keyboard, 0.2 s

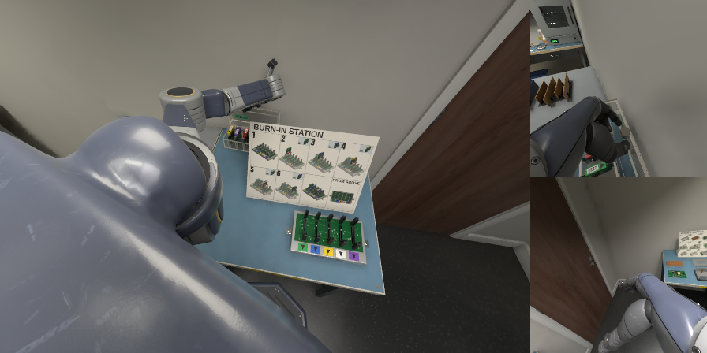R 555 137 -102, 7 67 74, 99 4 -14, 96, tips 15 -12 123, 21 106 124, 4 106 125, -13 107 122, -28 104 102. L -54 539 740, 13 85 51, 97 0 -26, 16, tips 15 -24 124, 15 -68 125, 7 -43 74, -10 -41 66, -21 -39 59. Base. Head 45 56. Camera 723, 0 83 56, 100 0 0

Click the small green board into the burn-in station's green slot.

L> a2 r13 s12 k1 x7 thumb 0 -5 0 index 0 5 0 middle 0 -1 0 ring 0 1 0
